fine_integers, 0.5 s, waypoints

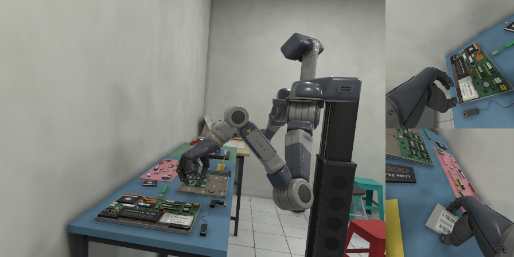R 515 -385 17, -1 1 -100, 74 67 0, 65, tips 15 7 124, 24 87 125, 6 87 125, -10 40 66, -22 39 60. L 433 429 155, 0 0 -100, -98 -20 0, 26, tips 15 -26 124, 23 -67 125, 7 -67 125, -10 -40 66, -22 -39 59. Base. Camera 311 1209 404, 17 -98 -11, -98 -18 7
51528,-38474,1733,-12628,-28582,-68,6507,1473,689,12415,2377,8702,12541,620,8689,12511,-971,4050,6582,-2152,3914,5964,43254,42856,15531,24335,-19866,-16,2585,1491,-2623,12437,2339,-6704,12519,679,-6711,12537,-986,-3995,6592,-2155,-3882,5947,0,0,0

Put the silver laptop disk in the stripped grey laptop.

51509,-38487,1644,-12662,-28561,-42,4833,1568,1630,12410,2379,8326,12540,621,8322,12509,-971,4050,6382,-2152,3914,5764,43264,42881,15507,24322,-19857,0,2526,1506,-2631,12439,2343,-6709,12517,677,-6717,12534,-991,-3986,6592,-2093,-3949,5959,3,19,0
